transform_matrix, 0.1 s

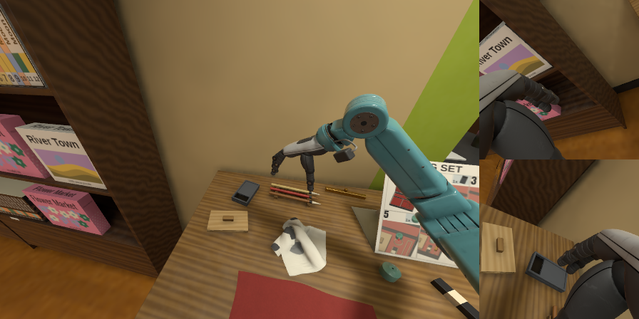R 496 -254 1033, 0 1 -100, 83 55 0, 95, tips 15 -8 124, 21 102 125, 4 102 125. L 347 362 1070, 0 0 -100, -100 0 0, 96, tips 15 12 123, 21 -106 124, 5 -107 126. Base. Head -14 32. Camera 183 -22 1315, 83 -21 -52, -25 -97 0
right matrix: -0.555 0.832 0.000 0.496 0.832 0.555 0.006 -0.254 0.005 0.003 -1.000 1.033; gripper: 0.095; thumb: 0.015 -0.008 0.124; index: 0.021 0.102 0.125; middle: 0.004 0.102 0.125
left matrix: 0.000 -1.000 -0.002 0.347 -1.000 0.000 -0.002 0.362 0.002 0.002 -1.000 1.070; gripper: 0.096; thumb: 0.015 0.012 0.123; index: 0.021 -0.106 0.124; middle: 0.005 -0.107 0.126
base: 0.000 0.000 0.000
head: -0.250 0.550

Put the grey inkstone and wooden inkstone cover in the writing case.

right matrix: -0.555 0.832 0.000 0.498 0.832 0.555 0.006 -0.253 0.005 0.004 -1.000 1.033
left matrix: 0.000 -1.000 -0.003 0.350 -1.000 0.000 0.000 0.360 0.000 0.003 -1.000 1.070; thumb: 0.015 0.010 0.124; index: 0.021 -0.103 0.125; middle: 0.005 -0.103 0.125
